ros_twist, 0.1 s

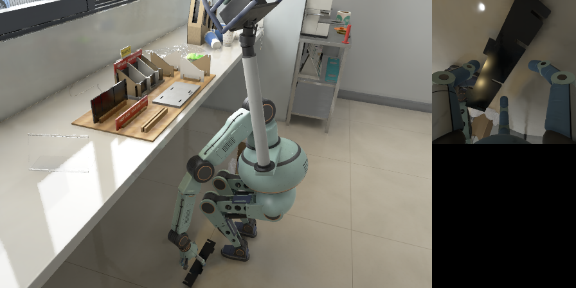R 171 277 89, -22 -36 -91, 95 -31 -11, 94, tips 0 -55 147, 48 28 147, -48 28 146. Base. Camera -255 1450 1544, 25 -82 -52, -95 -32 5

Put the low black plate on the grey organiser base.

twist: {linear: {x: -0.019, y: -0.025, z: -0.053}, angular: {x: -0.06, y: -0.02, z: -0.03}}
gripper: {position: 0.095}
thumb: {thumb_x: 0.000, thumb_y: 0.000, thumb_z: 0.000}
index: {index_x: 0.000, index_y: 0.000, index_z: 0.000}
middle: {middle_x: 0.000, middle_y: 0.000, middle_z: 0.000}
cmd_vel: {linear: {x: 0.000, y: 0.000}, angular: {z: 0.00}}
